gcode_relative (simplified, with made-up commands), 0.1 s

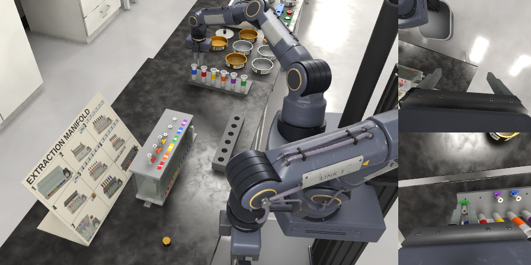R 449 -667 77, 0 0 -100, -96 28 0, 12. L 281 448 432, 0 0 -100, 0 100 0, 110. Base. Camera 334 807 1115, 5 -70 -71, -100 -8 0

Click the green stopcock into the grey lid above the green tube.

T1 G91 G1 X1.2 Y8.7 Z13.7 A0.0 B0.0 C-1.5 S0.0
